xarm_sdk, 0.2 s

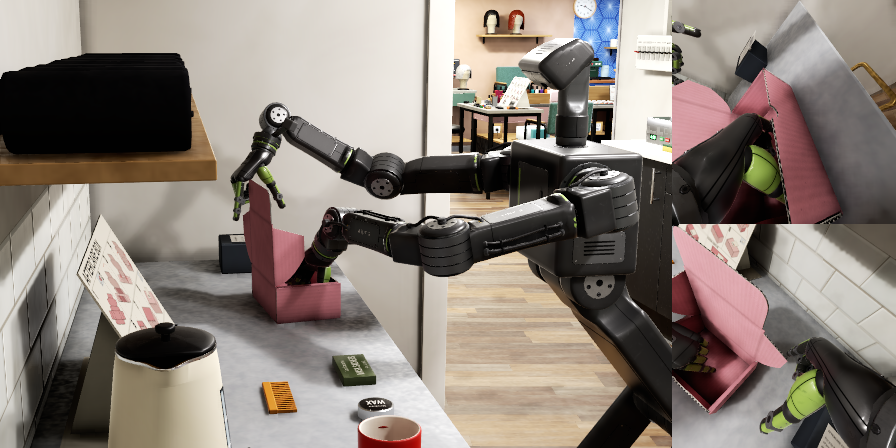R 635 -306 184, -21 16 -96, 92 38 -14, 72, tips 15 -12 123, 15 106 124, 6 44 74, -10 40 66, -21 39 60. L 553 -113 13, 23 6 -97, -28 96 -1, 72, tips 15 14 122, 15 -104 124, 6 -43 74, -10 -40 66, -22 -39 60. Base. Camera 815 1769 576, -17 -97 -20, -99 17 0
right.set_servo_cartesian([634.7, -305.6, 183.8, -171.7, -13.4, 110.4])
right.set_gripper_position(639)
right.move_thumb(14.8, -12.3, 122.7)
right.move_index(15.2, 105.7, 123.7)
right.move_middle(6.2, 44.1, 74.0)
right.move_ring(-9.6, 40.1, 66.3)
right.move_little(-21.4, 39.0, 59.8)
left.set_servo_cartesian([553.0, -113.3, 13.1, -179.4, 13.8, -163.5])
left.set_gripper_position(640)
left.move_thumb(15.0, 13.7, 122.5)
left.move_index(14.9, -103.8, 124.3)
left.move_middle(6.4, -43.4, 74.2)
left.move_ring(-9.5, -40.4, 66.1)
left.move_little(-21.6, -38.8, 59.5)
base.move(0.0, 0.0, 0.0)

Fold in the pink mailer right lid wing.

right.set_servo_cartesian([632.5, -304.3, 155.3, -170.2, -14.3, 110.1])
right.set_gripper_position(640)
right.move_thumb(14.9, -11.9, 123.0)
right.move_index(14.9, 105.7, 123.5)
right.move_middle(6.3, 43.8, 74.6)
right.move_ring(-10.2, 40.3, 66.1)
right.move_little(-21.2, 38.9, 59.7)
left.set_servo_cartesian([552.8, -111.9, -3.3, -179.6, 13.8, -163.5])
left.set_gripper_position(632)
left.move_thumb(15.5, 12.6, 122.9)
left.move_index(15.2, -105.9, 123.4)
left.move_middle(6.4, -43.4, 74.1)
left.move_ring(-9.6, -40.6, 66.1)
left.move_little(-21.4, -39.3, 58.8)
base.move(-0.1, 0.0, 0.0)
